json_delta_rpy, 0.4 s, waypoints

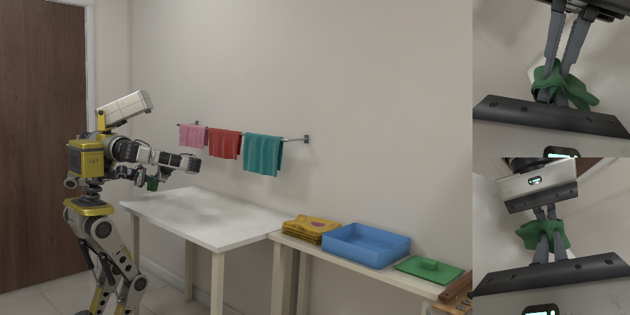R 402 128 122, 3 84 -54, 40 49 77, 11. L 416 150 100, 92 -24 -32, -40 -49 -77, 7. Base. Camera -915 -1939 649, 68 72 -16, 73 -68 4

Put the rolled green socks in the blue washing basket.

{"right": {"position": {"x": 0.7, "y": 2.4, "z": 2.0}, "grip": 0.05}, "left": {"position": {"x": -0.4, "y": -0.5, "z": -0.1}, "rotation": {"roll": -0.1, "pitch": 0.1, "yaw": 0.0}, "grip": 0.20}, "base": {"forward": -0.2, "left": 0.0, "turn_left": 0.0}}
